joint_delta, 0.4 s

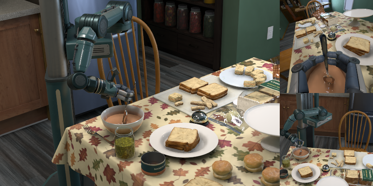R joints 23 95 79 66 44 91 -59, 208 -358 163, 90 21 -39, 19 -98 -9, 4, tips 0 -11 109, 10 7 109, -10 8 109. Torso joints 742. Camera 89 -2007 918, 8 91 -41, 99 -11 -3

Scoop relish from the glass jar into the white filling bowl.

R492510471515498512509496t500503498i500497498m500498499
